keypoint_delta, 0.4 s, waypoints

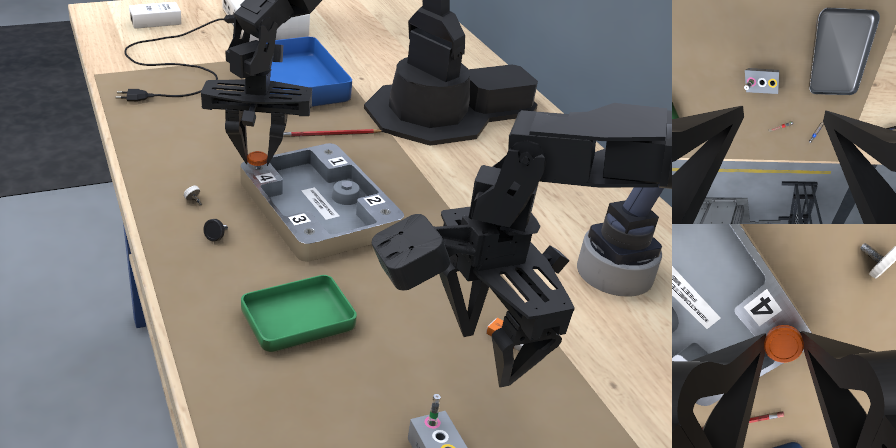R -80 649 1072, 1 100 0, -100 1 8, 29. L 157 521 549, -3 100 -4, 34 -3 -94, 66. Camera 1552, 3 58 81, 100 -5 0

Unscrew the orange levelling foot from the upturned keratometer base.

R500500500477500532521499468 L500500500500500500500500500
